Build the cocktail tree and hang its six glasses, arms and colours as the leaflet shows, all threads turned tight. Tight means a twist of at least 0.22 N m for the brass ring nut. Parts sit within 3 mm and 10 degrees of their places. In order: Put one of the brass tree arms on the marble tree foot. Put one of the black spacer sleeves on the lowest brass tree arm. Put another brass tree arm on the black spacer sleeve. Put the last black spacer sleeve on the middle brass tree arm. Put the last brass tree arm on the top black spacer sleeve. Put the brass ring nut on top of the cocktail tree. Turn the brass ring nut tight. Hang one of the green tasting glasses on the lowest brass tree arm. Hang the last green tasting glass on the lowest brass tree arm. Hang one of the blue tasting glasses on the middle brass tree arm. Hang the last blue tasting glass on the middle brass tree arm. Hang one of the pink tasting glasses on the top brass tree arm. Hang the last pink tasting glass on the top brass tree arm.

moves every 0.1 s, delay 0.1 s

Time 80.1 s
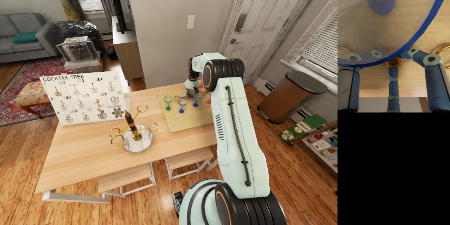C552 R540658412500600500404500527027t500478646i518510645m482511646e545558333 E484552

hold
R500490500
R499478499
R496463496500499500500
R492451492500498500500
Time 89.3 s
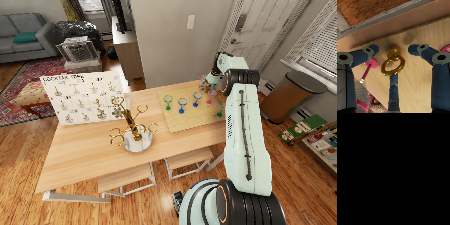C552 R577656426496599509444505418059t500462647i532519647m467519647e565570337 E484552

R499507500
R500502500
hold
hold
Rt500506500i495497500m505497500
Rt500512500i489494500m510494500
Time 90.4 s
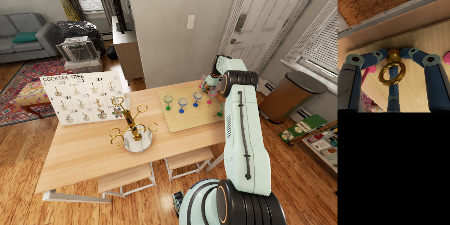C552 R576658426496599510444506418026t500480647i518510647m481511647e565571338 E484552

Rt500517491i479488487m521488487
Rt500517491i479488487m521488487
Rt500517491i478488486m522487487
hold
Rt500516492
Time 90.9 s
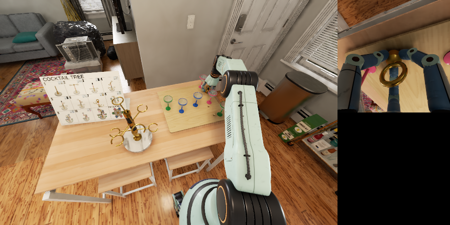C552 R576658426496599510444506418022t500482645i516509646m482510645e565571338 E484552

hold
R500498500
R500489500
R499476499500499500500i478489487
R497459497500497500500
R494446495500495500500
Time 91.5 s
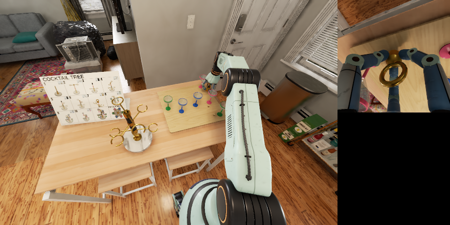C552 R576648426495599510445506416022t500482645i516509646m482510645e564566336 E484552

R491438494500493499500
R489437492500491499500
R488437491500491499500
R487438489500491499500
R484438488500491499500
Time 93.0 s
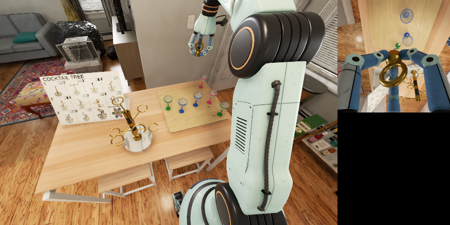C552 R532567392494600507488507401022t500482645i516509646m482510645e545522303 E484552

R450488462498491501500
R450494462499492501500
R449498461499492501500
R449502460498491501500
R449505461498491501500
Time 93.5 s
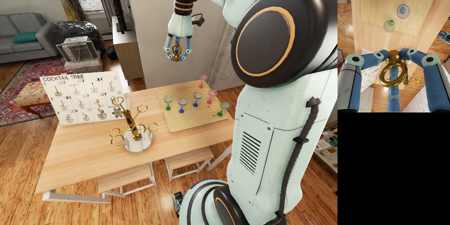C552 R504565371493600504504505400022t500482645i516509646m482510645e539514287 E484552

R450509462499492502500m521486487
R450512462499491502500
R451515462499491501500
R451519462499491501500
R453523463499490501500
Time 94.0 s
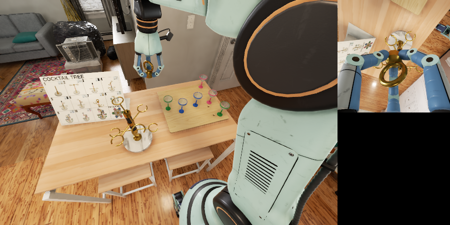C552 R477572349491600502520504402022t500482645i516509646m482510645e535511278 E484552

R456526463500489501500
R462530463500488501500
R469532464500487501500
R479527473500490501500
R487519483500493501500
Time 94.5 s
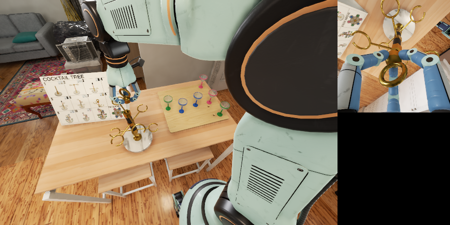C552 R459587330491600501541504409022t500482645i516509646m482510645e530511274 E484552

R494510492500496501500
hold
hold
hold
R500502500501500499500
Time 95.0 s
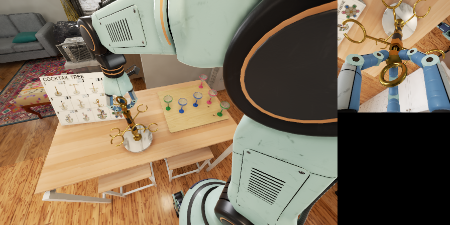C552 R457590328490599500544505410022t500482645i516509646m482510645e530511274 E484552

R500505500501500498500
R500506500501500497500
R500506500501500497500
R500506500m523487487
R500506500
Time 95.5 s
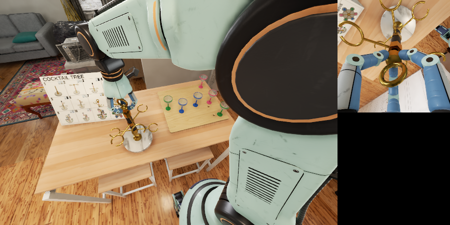C552 R457593328494600502544505410022t500482645i516509646m482510645e528511274 E484552

hold
hold
hold
R500502500
R500503500
R500503500
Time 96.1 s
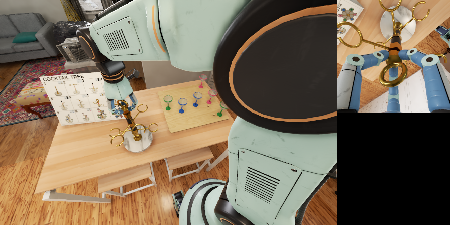C552 R457595328494600502544505410022t500482645i516509646m482510646e528512274 E484552

R501502500500502500500
R501501500500510500500
R500500500500521500500
R500500500500536500500
R500500499500548500500
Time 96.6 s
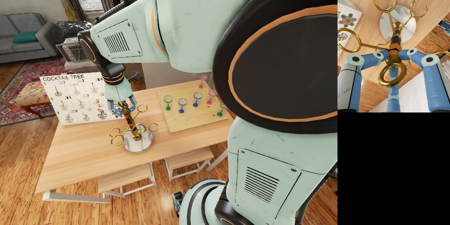C552 R457595328495600503522505403022t500482645i516509646m482510646e528512274 E484552

R500500499500554500500
R500501500499556500500
R500501500498555500500
R500500500498555500500
R500500500498555501500
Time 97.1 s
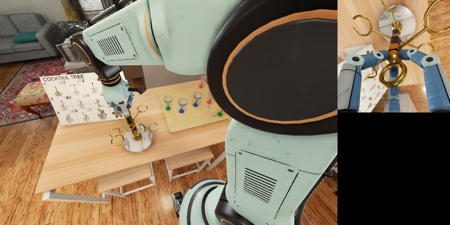C552 R457595328500600505429504429022t500482645i516509646m482510646e526512275 E484552

R500501500497552501500
R500501501498533501500
Rt499515493m522486486
R501500500500502500500
Ri477490486
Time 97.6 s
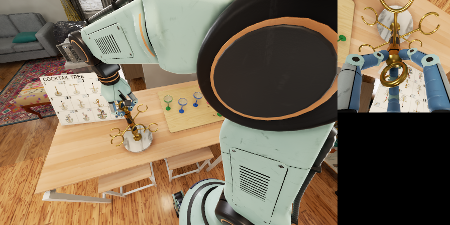C552 R457596328502600502402502482022t500482645i516509646m482511646e525513276 E484552

hold
R501501500t500511495i482492490m517489490
Rt500504498i494497497m506496497
Rt500499500i501500500m499500500
R500501501t500497500i503501500m498501500
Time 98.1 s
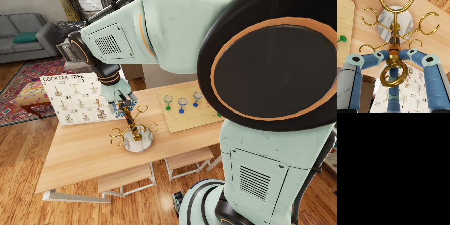C552 R457596327502600502402502483025t500482645i517510646m481512646e525513276 E484552

Rt500495500i504502500m496502500
Rt500481501i516509500m485508500
R500500500t500482501i517510500
Ri512507501m490506501
Ri504503500
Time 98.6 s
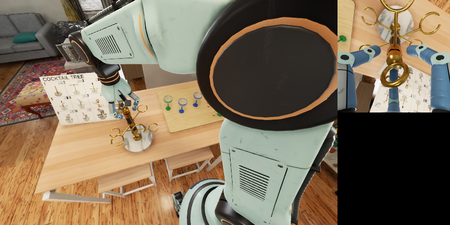C552 R457596328502600502402502483058t500464646i532518646m468518646e525513276 E484552

Rm499500500
hold
R500500500501500501500
R500499500502500502500
R501498499504499504500
R501497499506499506500
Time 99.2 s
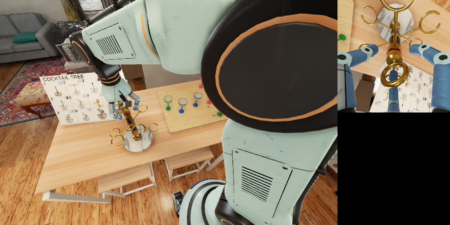C552 R457595328498600505402499482062t500461646i533520646m466519646e527512274 E484552

R501496500508500508500
R500495500509500508500
R500495500509499508500
R501495499508499508500
R501495500507500508500
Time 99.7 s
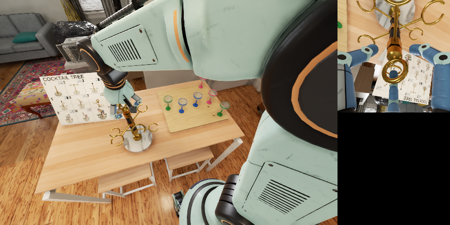C552 R457593328484596520403488480062t500461646i533520646m466519646e536508267 E484552

R500496500507500507500
R500497500505500505500
R500498499503500503500
R500499500
hold
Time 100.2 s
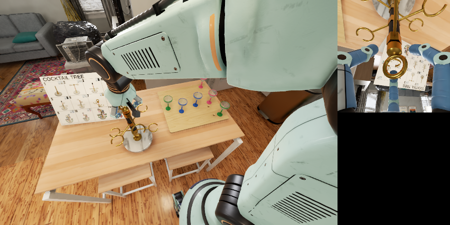C552 R457591328476593528404481479062t500461646i533520646m466519646e541507264 E484552

hold
R514500505501500500500
R528500508
R533499500
R529499489
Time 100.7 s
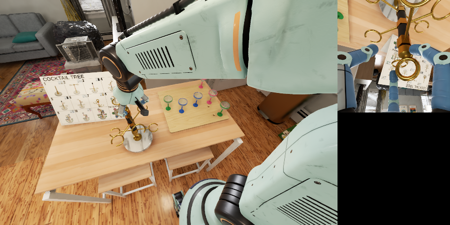C552 R465591330475593529404481479062t500461646i533520646m466519646e544506262 E484552

R518500481
R505500477
R494501476
R486501478
R482500484
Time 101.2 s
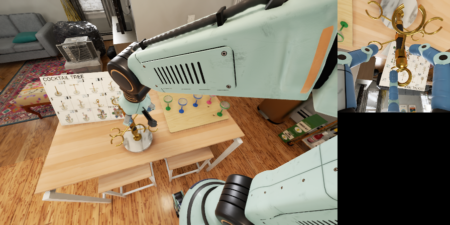C552 R468591318476592529404482479062t500461646i533520646m466519646e553505255 E484552

R480500491
R480501500
R480501510m498504501
R487501518m496505501
R496501522m495503501
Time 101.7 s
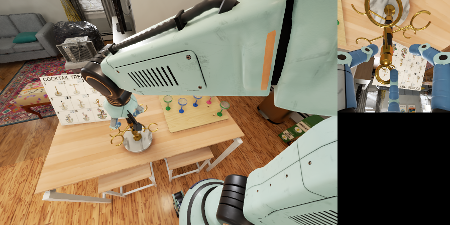C552 R459591319476593529404482479060t500461646i533520646m470520646e546506260 E484552

R507501520m494502501
R515500516m494500501
R520500507
R521500498m496497500
R516500488m498495500
